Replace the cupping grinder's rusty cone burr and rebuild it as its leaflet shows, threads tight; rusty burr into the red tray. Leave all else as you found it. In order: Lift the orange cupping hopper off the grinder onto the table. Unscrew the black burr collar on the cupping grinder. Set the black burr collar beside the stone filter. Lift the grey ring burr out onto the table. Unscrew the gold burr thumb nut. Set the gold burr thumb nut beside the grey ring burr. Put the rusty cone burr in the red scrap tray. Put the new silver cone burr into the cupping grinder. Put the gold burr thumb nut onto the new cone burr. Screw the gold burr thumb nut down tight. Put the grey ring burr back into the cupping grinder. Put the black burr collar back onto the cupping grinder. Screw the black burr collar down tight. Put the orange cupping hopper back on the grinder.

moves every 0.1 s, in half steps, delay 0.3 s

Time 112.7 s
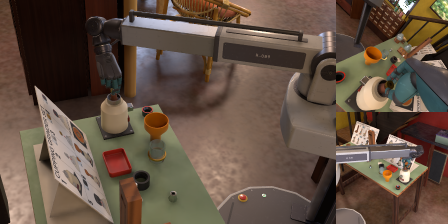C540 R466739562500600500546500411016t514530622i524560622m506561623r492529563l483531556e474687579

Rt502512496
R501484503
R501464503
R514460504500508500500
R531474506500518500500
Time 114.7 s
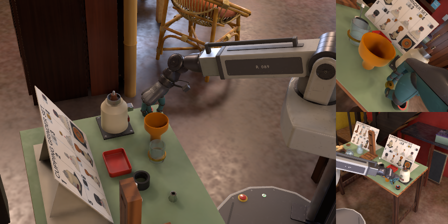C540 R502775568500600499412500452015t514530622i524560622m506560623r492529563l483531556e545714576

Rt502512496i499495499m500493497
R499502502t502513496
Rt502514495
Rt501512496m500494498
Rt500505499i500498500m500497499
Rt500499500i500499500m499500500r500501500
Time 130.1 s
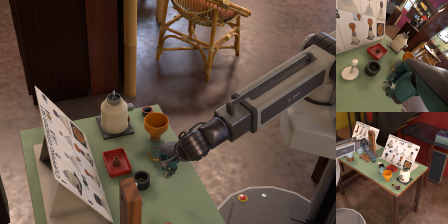C540 R514757487501600499454501589013t515533621i523560622m506561622r492528566l483531558e551702477

R442456589502466501500
R441460590502448501500
R441462590501434503500
R442466591501426503500
R440468592501418503500
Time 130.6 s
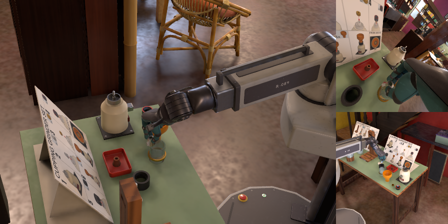C540 R499744510501600499439501579012t515533621i524560622m506561622r492529564l483531556e542691497

R440470592499416502500
R439470594501416503500
R439472594500418504500
R439476594500422504500
R442480589499432502500
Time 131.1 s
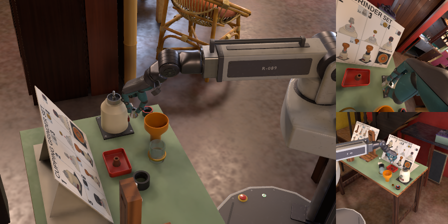C540 R484735534502600500402502519012t515533621i524560622m506561622r492529564l483532556e537683530

R448488578499446502500
R458494564499462502500
R470500547499474502500
R481506528500486500500
R491512516500494500500
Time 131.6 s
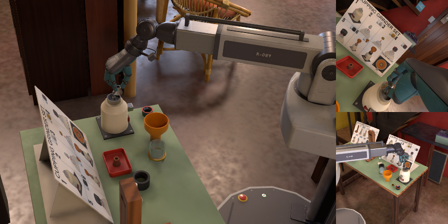C540 R469730557500600500409500459012t515533621i524560622m506561622r492529564l483532556e519679563

R497510505
R498506503
hold
hold
hold
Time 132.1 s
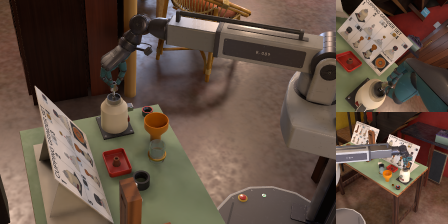C540 R466732562500600500413500450012t515533621i524560622m506561622r492529564l483532556e512681572

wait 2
R499502502500498500500
R499504502500496500500
R499506502
R499508502
R499510502
R501510503
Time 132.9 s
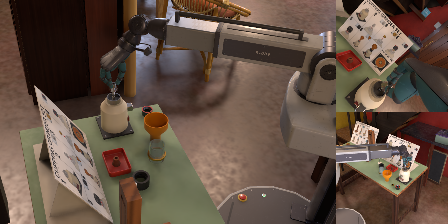C540 R465733562500600500414500449012t515533621i524560622m506561622r492529564l483532556e511681573

R501510503
R499510502
R499510502
R499512502
R500512500
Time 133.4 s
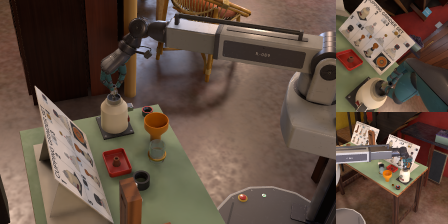C540 R465736562500600500414500449012t515533621i524560622m506561622r492529564l483532556e511684573

R500512500
R499510502
R501510503
R501510503
R499510502
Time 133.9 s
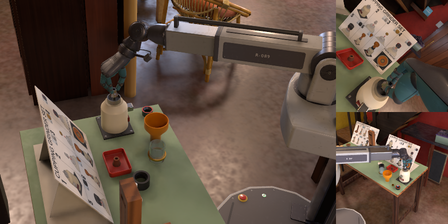C540 R465739562500600500414500449012t515533621i524560622m506561622r492529564l483532556e511686573

R499510502
R499512502
R499510502
R499508502t501519492r500500499
R499506502
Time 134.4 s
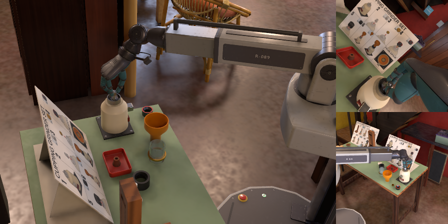C540 R465742562500600500414500449012t515533621i524560622m506561622r492529564l483532556e511689573

R501506503
R501506503
R499506502
R499504502
R499504502
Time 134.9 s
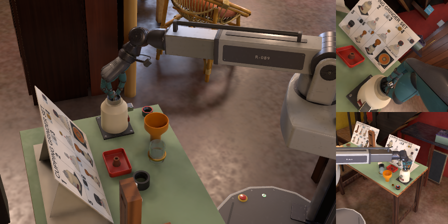C540 R465744562500600500414500449012t515533621i524560622m506561622r492529564l483532556e511691573

hold
hold
R499500502
hold
hold
hold
R499500502
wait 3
Rt501514495i499493498m499492497
R499502502t500504499i500498500m500498499r500500499
R499504502t500499500i500501500m500501500r500501500l499500500
Rr499500500l499500500
Ri499501500m500501500r499500500l501500500
Rt500499500i500501500m500501500r500499500l501500500
Rt500497500i500504500m500504500l501500501
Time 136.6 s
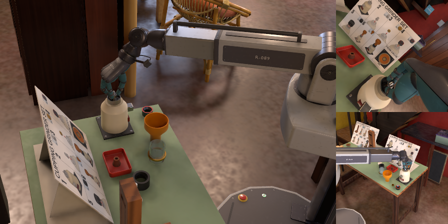C540 R465744562499600500414500449015t515531622i524561623m506562622r492529564l482531556e511691573

Rt500493500i500510500m500507500r500500503l500501504
Rt500495500i500507500r500501506l500500506
Rl500500509
R501496503t501497501i500501500m500502500l500500505
R501478503t501496501i500502500m500502500r500501503l500500506
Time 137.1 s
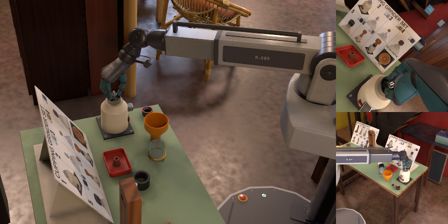C540 R465745562500600500414500449023t514528621i524566623m506567623r492528565l482532557e511691573

R501458503t500498500r500501503l500501506
R503444502r499501503l500500504
R510440503t500501500r499501503l500501502
R529452505r499501503l501501502
R548472509l501501502
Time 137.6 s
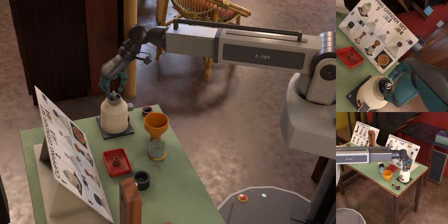C540 R465740562500600500414500449033t515523622i524571623m506571623r492530573l482531567e511687573

R565504512
R574534515498498499500
R577556515498496499500
R571570513501496498500
R565578512501494498500
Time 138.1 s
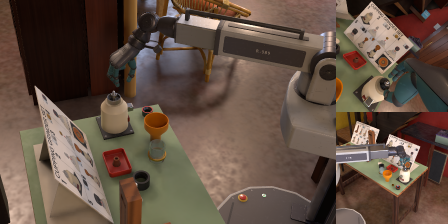C540 R475731564499600500414499449033t515524622i524572623m506572623r491532578l482532570e521680574

R558584511501492498500
R551586509501492498500
R542584508498494499500
R528574507498494499500
R516562505501496498500
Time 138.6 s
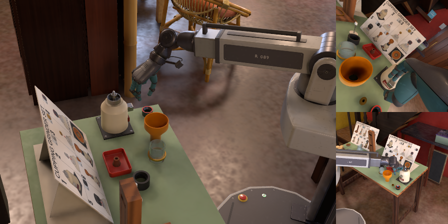C540 R494750567499600500417500444033t515524622i524572623m506572623r491532578l482532570e538695576

R510546503501498498500
R505534503500498500500
R501522503
R499514502
R500508500
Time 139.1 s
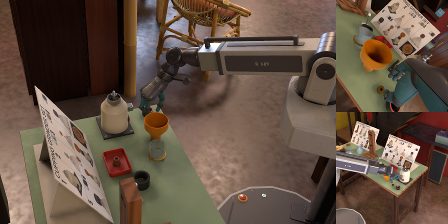C540 R502768568500600500419500441033t515524622i524572623m506572623r491532578l482532570e543710578

hold
R499502502
R499502502
hold
hold
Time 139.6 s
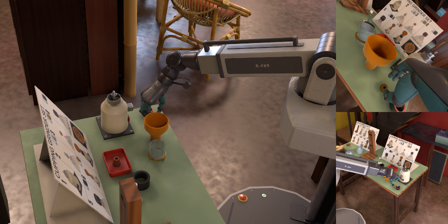C540 R502772568500600500420499440033t515524622i524572623m506572623r491532578l482532570e544713578

hold
R499512502
R501524503t500502500i500499500m500499500
R501530503t500505500i500496500m500496500
R499526502m500496500
R499522502t500505500i500496500m500496500
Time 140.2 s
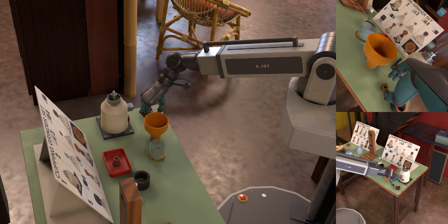C540 R502774568500600500420500440033t515524622i524572623m506572623r491532578l482532570e543714578

R499518502t500504500i500496500m500496500
R499510502t500499500i500496500m500496500
Ri500495500m500496500
R499502502i500495500m500501500
Ri500495499
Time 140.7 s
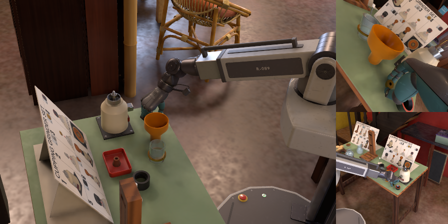C540 R502780568500600500420500440020t515530622i524566623m506566623r491532578l482532570e543720578

Rt500502500i499500500m500499500
Rt501508498i499498500m500495499r500499498l501500499
Rt501511497i499497499m500494498r500499496l502499496
Rt501509497
R497496501t501511497i499494499m500495498r500499496l502499496
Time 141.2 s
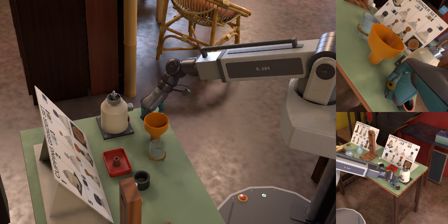C540 R502780568500600500420500440021t515527622i524561623m506565623r491532578l482532570e543720579

R497476501t501512496i499493498m500494498r500499496l502499496
R497450501r500499496l501500496
R489424498t501513496i499492498m499493498r500499496l501500496
R479404497r500499496l501500496
R470398496t501515495m499492497r500499496l501500497
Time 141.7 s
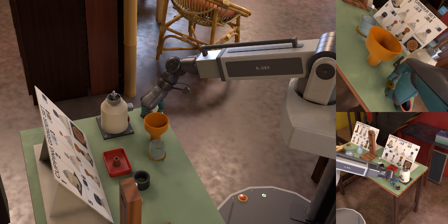C540 R502777568500600500420500440016t515530622i523561623m507563622r491530573l483530564e543718578

R462398494500496500500t502517494i499491498m500492497r500499496l500500497
R453400493500476500500t502518493i499490497m500491496r500500496
R447402492498452499500t502519493m500490496r500500496
R444408493498430499500
R442414492500418500500r500500497
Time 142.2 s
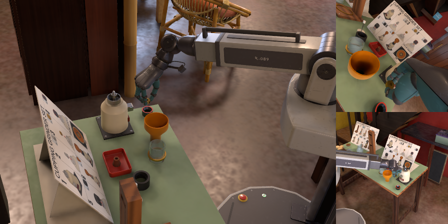C540 R495751567500600500422500438016t515531621i524561623m506562623r492528567l483530558e538698577

R438422492500412500500
R433432491498410499500
R432454490498420499500
R434480490499432497500
R447514492499440497500
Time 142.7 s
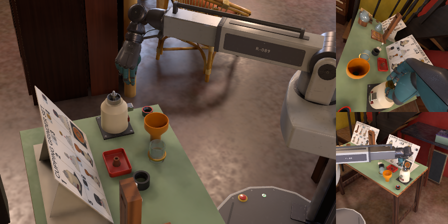C540 R481729564499600501472501404015t514531621i524560622m506562622r492529565l483530557e509678583

R464542495498450499500
R479548500500464500500
R491542499500474500500
R497530501500484500500t504519494
R499520502500492500500
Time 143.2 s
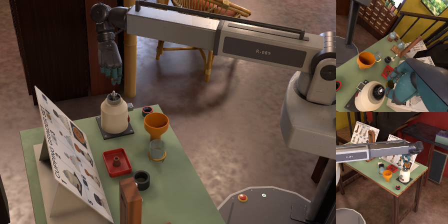C540 R467728562500600500533500406015t514531621i524560622m506562623r492529565l483530557e478677581

R501512503
R501506503
R499502502
hold
hold
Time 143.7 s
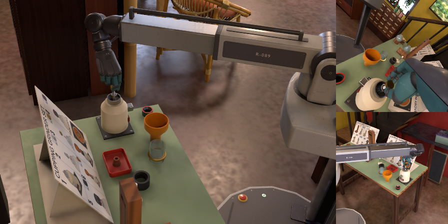C540 R466736562500600500546500411015t516531622i524561622m506562622r492529565l483530557e473684579

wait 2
R502500501
R501502503
R499506502
R499508502
R499510502
R501510503
R502508501
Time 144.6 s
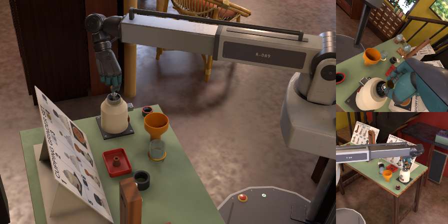C540 R465737562500600500546500411015t516531622i524561622m506562622r492529565l483530557e473685579

R502506501
R499506502
R499506502
R499506502
Rt501519493i497490497
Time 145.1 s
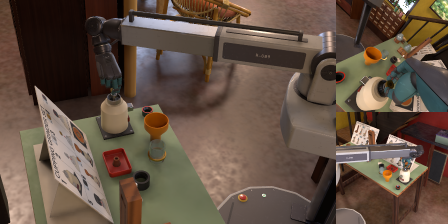C540 R466739562500600500546500411015t516531622i524561622m506562622r492529565l483530557e473687579

hold
hold
R499502502500524500500
R499502502500552500500
R499502502500580500500
R499504502499600502500
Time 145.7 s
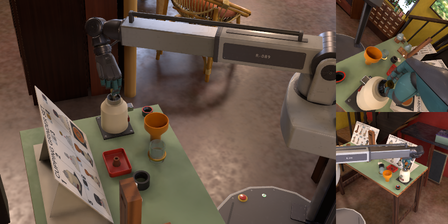C540 R466740562500600500546500411015t515531622i523561622m506562622r492529565l483530557e473688579

R499504502499608502500
R499502502499608502500
R499502502500608500500
R499504502502608501500
R499504502501610503500
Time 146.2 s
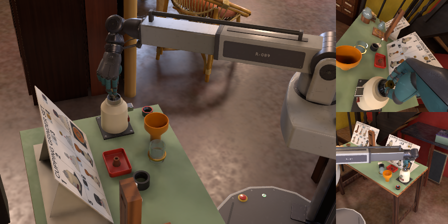C540 R465740562500600500473500404015t515531622i523561622m506562622r492529565l483530557e493688582

R499504502501610503500
R499504502502610501500
R501504503502610501500
R501504503502608501500
R499504502502608501500
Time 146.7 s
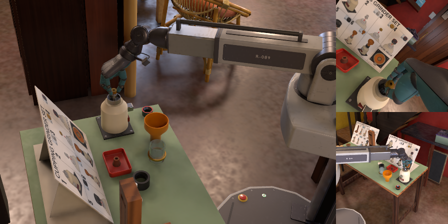C540 R465740562501600499404501472015t514531622i523561622m506562622r492529565l483530557e514687568

R499504502503610499500
R501502503503610499500
R501502503503610499500
R501504503501610498500
R501502503501610498500
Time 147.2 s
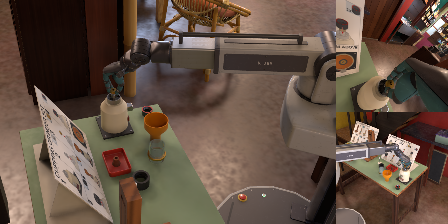C540 R465740562500600499425501566015t514531622i523561622m506562623r492529565l483530557e513687545

R501502503499608497500
R500502500499610497500
R500502500500606496500
R500502500500588496500
R502502501499566497500t502514495i499492498m499492497
